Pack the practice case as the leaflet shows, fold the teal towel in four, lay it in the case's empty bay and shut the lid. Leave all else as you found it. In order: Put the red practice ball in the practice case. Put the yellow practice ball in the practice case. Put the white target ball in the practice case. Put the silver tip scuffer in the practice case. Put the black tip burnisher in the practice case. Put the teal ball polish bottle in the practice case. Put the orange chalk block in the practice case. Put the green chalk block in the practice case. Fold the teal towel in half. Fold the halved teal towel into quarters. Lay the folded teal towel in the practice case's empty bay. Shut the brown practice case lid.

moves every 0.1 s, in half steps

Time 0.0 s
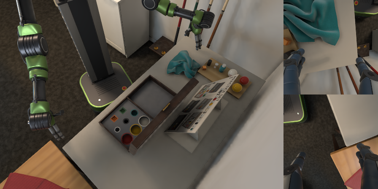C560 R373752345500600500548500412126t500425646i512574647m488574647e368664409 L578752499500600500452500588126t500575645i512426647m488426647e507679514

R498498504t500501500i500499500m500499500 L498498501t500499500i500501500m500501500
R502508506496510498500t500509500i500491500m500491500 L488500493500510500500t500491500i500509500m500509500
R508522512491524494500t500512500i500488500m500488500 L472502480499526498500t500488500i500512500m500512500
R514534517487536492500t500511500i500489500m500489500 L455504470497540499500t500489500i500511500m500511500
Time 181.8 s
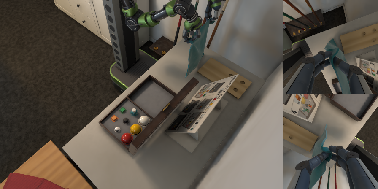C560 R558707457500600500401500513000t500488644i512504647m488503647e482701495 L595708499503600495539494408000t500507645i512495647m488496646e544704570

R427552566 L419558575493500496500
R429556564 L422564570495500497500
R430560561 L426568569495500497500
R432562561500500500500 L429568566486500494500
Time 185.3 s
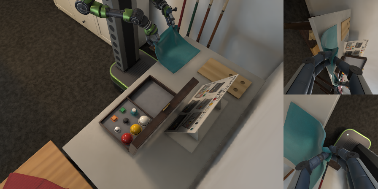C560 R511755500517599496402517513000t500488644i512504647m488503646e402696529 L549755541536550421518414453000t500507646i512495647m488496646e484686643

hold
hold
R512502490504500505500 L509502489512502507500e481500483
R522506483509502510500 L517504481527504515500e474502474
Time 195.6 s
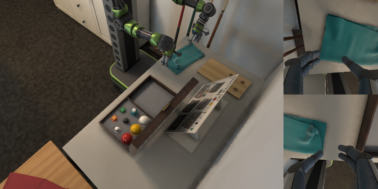C560 R534754456499600500447500415034t500475645i512525646m488525646e462708502 L584764509492599493427489432054t500537645i512465646m488465647e537708583

R577518516499454498500t500511497i500491498m500491498
R575518516499454498500t500500501i500499500m500499500
R568524514500456500500t500504499i500496499m500496499
R558528513500462500500t500497502i500502501m500502501
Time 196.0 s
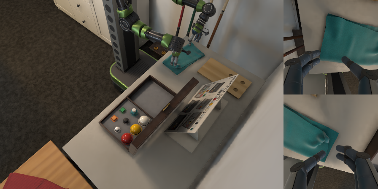C560 R546757459500600500470500405025t500479644i512521646m488520646e472705496 L583764509492599493427489432054t500537645i512465646m488465647e537708584

R540534510500474500500m500502501
R524538506t500497501
R511540503
R504542501
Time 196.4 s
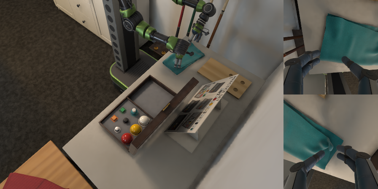C560 R550764460499600500479500402030t500476645i512523646m488522647e477703494 L583764509492599493427489432054t500537645i512465646m488465647e537708584

R501542502
R499540502
R498528501
R498516501
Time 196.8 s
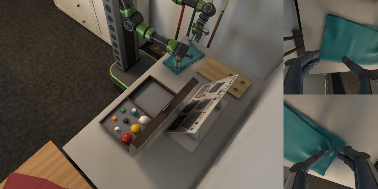C560 R551770460499600500479500402030t500476645i512523646m488522647e478702494 L583764509492599493427489432054t500537645i512465646m488465647e537708584

hold
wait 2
Rt500504500i500496500m500496500
Rt500505500m500495500
Ri500495500m500495500
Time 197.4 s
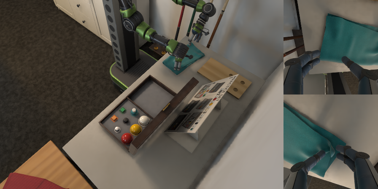C560 R551770460500600500478500402025t500479645i512520646m488520647e478702493 L583764509492599493427489432054t500537645i512465646m488465647e537708584

Rt500505500i500495500m500495500
Rt500505500i500496500m500495500
Rt500505500i500495500m500495500
Rt500505500i500495500m500495500
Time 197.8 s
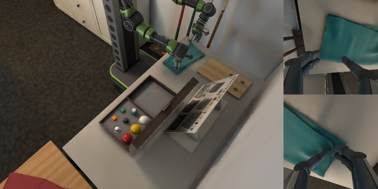C560 R551770460500600500478500402014t500484645i512515646m488514647e478702493 L583764509492599493427489432054t500537645i512465646m488465647e537708584

Rt500505500i500495500m500495500
Rt500505500i500495500m500495500
Rt500505500i500495500m500495500
Rt500505500i500495500m500495500
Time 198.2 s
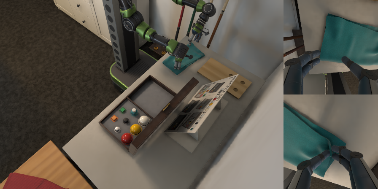C560 R551770460500600500478500402002t500490645i512510647m488509647e478702493 L583764509492599493427489432054t500537645i512465646m488465647e537708584

Rt500505500i500495500m500495500
Rt500506500i500494500m500494500
Rt500507499i500493499m500493499
Rt500502499i500492499
Rt500508497i500493497m500493497
Rt500513494i500489495m500490495
Rt500519491i500487493m500487493
Ri500486493m500486493
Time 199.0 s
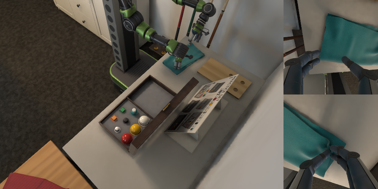C560 R551770460500600500478500402000t500492647i512507648m488505647e478702493 L583764509492599493427489432054t500537645i512465646m488465647e537708584

Rm500487494
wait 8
R498498501
R499496490
R500494479
R500494471
R502494468
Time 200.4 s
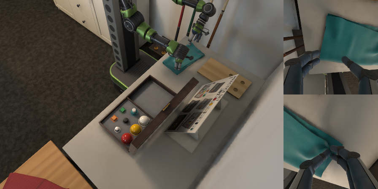C560 R551770456500600500478500402000t500492647i512507648m488505647e479702492 L583764509492599493427489432054t500537645i512465646m488465647e537708584

R500498469
R500502471
R498508471
R499512473
